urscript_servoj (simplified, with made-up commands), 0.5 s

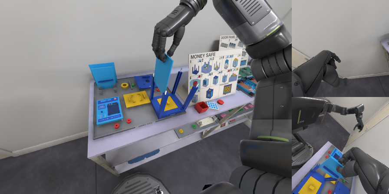R joints 124 52 -79 85 135 -96 -45, 441 -214 321, 1 0 -100, -8 100 0, 0, tips 15 39 124, 20 53 125, 5 53 125, -13 51 121, -27 52 109. L joints 102 67 -58 119 59 -99 59, 500 347 274, 24 9 -97, -91 -33 -26, 40, tips 15 -9 125, 15 -85 125, 6 -44 74, -10 -40 66, -21 -39 59. Torso joints 188. Base. Head -20 38. Camera 151 -29 471, 63 -27 -72, -34 -94 5
right: servoj([2.1624, 0.8991, -1.3798, 1.4913, 2.3497, -1.6787, -0.7852])
right: rq_move(255)
right: set_thumb([0.015, 0.039, 0.124])
right: set_index([0.020, 0.053, 0.125])
right: set_middle([0.005, 0.053, 0.125])
right: set_ring([-0.013, 0.051, 0.121])
right: set_little([-0.027, 0.052, 0.109])
left: servoj([1.7888, 1.1710, -1.0077, 2.0763, 1.0325, -1.7281, 1.0316])
left: rq_move(147)
left: set_thumb([0.015, -0.009, 0.125])
left: set_index([0.015, -0.085, 0.125])
left: set_middle([0.006, -0.044, 0.074])
left: set_ring([-0.010, -0.040, 0.066])
left: set_little([-0.021, -0.039, 0.059])
set_torso([0.188])
set_base([0.000, 0.000, 0.0000])
set_head([-0.3510, 0.6628])

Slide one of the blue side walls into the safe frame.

right: servoj([2.0316, 0.9973, -1.4068, 1.6575, 2.2880, -1.5446, -0.8408])
right: set_thumb([0.014, 0.053, 0.119])
right: set_index([0.020, 0.043, 0.120])
right: set_middle([0.004, 0.050, 0.123])
right: set_ring([-0.012, 0.050, 0.121])
left: servoj([1.7877, 1.1715, -1.0081, 2.0768, 1.0320, -1.7274, 1.0321])
left: rq_move(148)
left: set_index([0.015, -0.084, 0.125])
left: set_little([-0.021, -0.039, 0.060])
set_base([0.000, 0.000, 0.0004])
